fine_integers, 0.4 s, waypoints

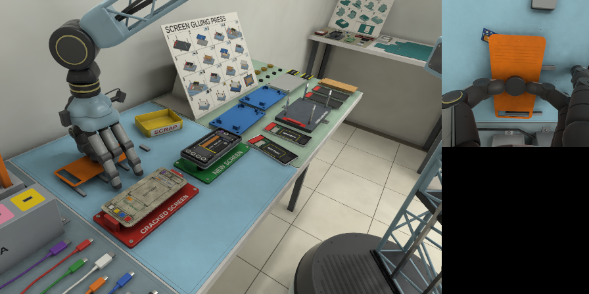R 951 -58 818, -3 2 -100, -78 63 4, 33, tips 0 -29 157, 30 105 171, 0 27 159, -30 100 174. Camera 740 554 1285, -12 -82 -56, -99 7 10
95087,-5797,81811,13440,-28221,-504,3279,0,-2939,15736,3034,10532,17138,0,2670,15920,-3034,10042,17400

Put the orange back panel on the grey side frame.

93022,-6312,86357,13438,-28223,-509,1797,0,-2398,15476,3034,9744,17487,0,1688,15568,-3034,9424,17578
